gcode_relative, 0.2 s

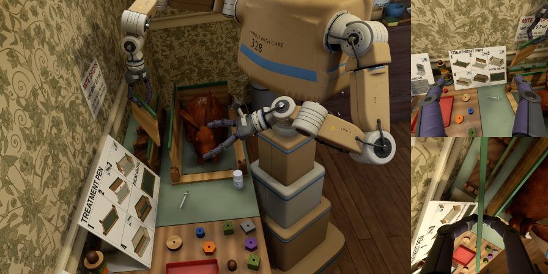R 477 -306 339, 10 0 -99, -99 7 -10, 2, tips 0 -9 145, 0 10 146. L 442 101 377, 71 -60 -37, -65 -76 0, 126, tips 0 75 146, 0 -74 147. Base. Camera 838 766 984, -40 -69 -61, -81 57 -12

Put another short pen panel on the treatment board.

T1 G91 G1 X-5.1 Y33.3 Z0.7 A-1.0 B0.5 C12.2 S0.0
T2 G91 G1 X0.3 Y0.2 Z-0.1
